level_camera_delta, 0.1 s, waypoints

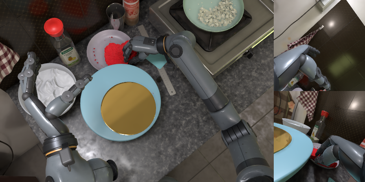R -25 927 428, -49 86 -14, -84 -42 35, 2, tips 17 34 125, 24 52 125, 6 52 126, -13 50 122. L -155 510 211, 34 1 94, 94 5 -34, 96, tips 17 13 122, 29 -106 124, 6 -107 125, -18 -107 121. Camera 977, 1 95 31, 100 -1 0

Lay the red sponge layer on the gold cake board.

R500500500500500499498t500509498i500498499m500496498r501498499 L500500500
